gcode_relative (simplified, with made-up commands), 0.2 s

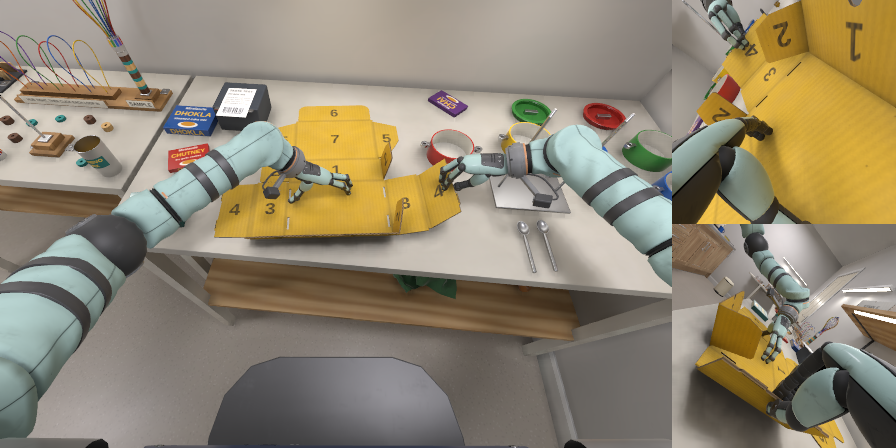R 511 -235 71, 8 41 -91, 19 89 42, 0, tips 11 32 103, 15 42 105, 4 45 104. L 535 37 -1, 1 0 -100, -19 98 0, 81, tips 14 28 92, 16 -106 92, 3 -109 90. Base. Head 0 52. Camera 120 -1 551, 53 0 -85, 0 -100 0

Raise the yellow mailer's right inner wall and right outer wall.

T1 G91 G1 X-1.0 Y27.1 Z30.2 A-4.6 B0.9 C1.2 S0.0
